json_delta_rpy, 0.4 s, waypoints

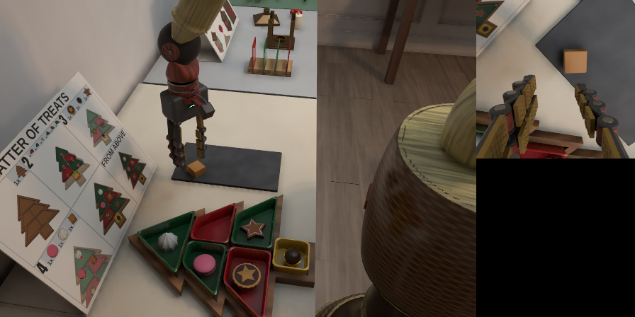R 609 69 876, -1 1 -100, -42 -91 0, 47. Camera 226 685 1481, 30 -70 -65, -92 -40 1

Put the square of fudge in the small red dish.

{"arm": {"position": {"x": 9.4, "y": -37.1, "z": -11.6}, "rotation": {"roll": -0.4, "pitch": -0.5, "yaw": -0.6}}}
